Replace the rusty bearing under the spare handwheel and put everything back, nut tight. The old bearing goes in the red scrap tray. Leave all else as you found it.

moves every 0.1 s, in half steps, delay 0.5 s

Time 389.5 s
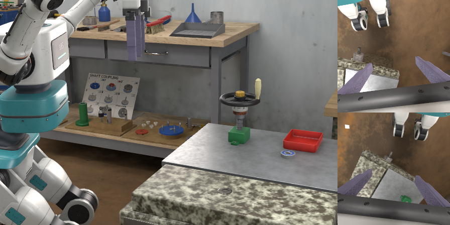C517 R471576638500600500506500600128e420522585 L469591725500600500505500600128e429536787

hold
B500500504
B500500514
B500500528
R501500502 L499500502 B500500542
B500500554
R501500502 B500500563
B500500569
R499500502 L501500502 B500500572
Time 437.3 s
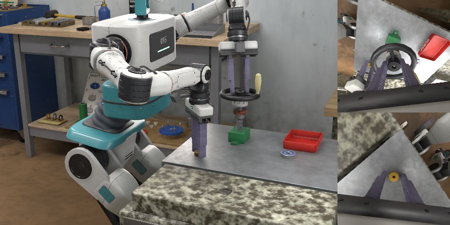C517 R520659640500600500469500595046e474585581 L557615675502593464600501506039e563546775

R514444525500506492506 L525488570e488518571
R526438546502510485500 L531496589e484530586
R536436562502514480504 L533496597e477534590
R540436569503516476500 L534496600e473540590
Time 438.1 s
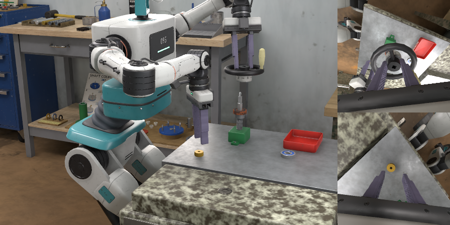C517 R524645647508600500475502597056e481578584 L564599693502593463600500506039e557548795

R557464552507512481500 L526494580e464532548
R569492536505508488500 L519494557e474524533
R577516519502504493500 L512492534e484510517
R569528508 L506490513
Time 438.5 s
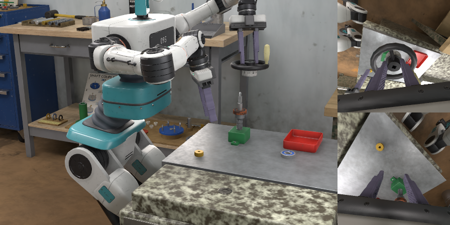C517 R534631663526597500488503599063e494571593 L572600715502593463600500505039e550557812

R553530503 L501490502
R532530501
R515524500
R504514499 L498492501498500499500
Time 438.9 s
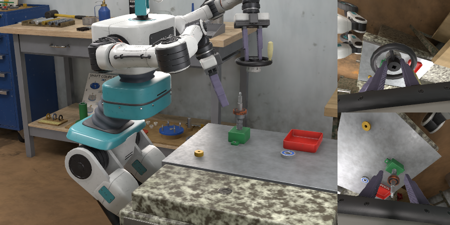C517 R548626673536593501496501600063e503570601 L577601730502593463600500506039e545562819

hold
hold
R500498500
hold
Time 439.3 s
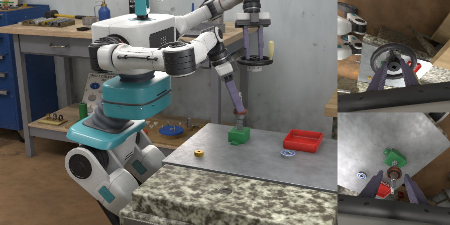C517 R558632674537593501496501600063e505573603 L578601731502593463600500506039e544562819

hold
hold
R498498501 L498490499
hold
hold
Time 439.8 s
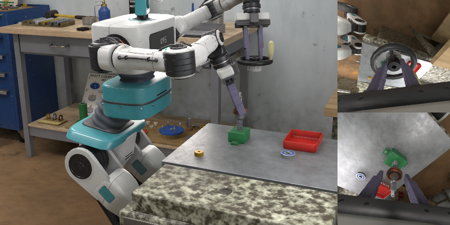C517 R558634674537593501496501600063e505574603 L578601731502593463600500506039e544562820

hold
R500498500500500500460
R500498500500500500460
R498500501500500500460
R498500499500500500460
R498500499500500500490
R498500499500500500490
R498500499500500500490
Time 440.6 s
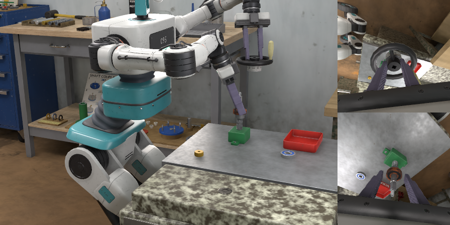C517 R558633674537593501496501600063e505574603 L577601731502593463600500506039e544562819

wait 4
R498492499
R498482499
R498472501
R500460500
R500448500 L498490501498500499500
R500438500 L498490501
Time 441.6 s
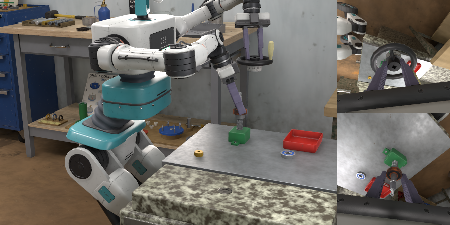C517 R558633674537593501496501600046e505574603 L577601731502593463600500506039e544562819

R498420499
R498414499
R502424499
R508444498
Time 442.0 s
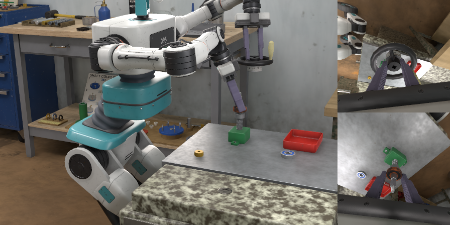C517 R558629674536593501496501600046e505571604 L578601731502593463600500506039e544562819

R533470490
R558490485
R578512481
R589528477
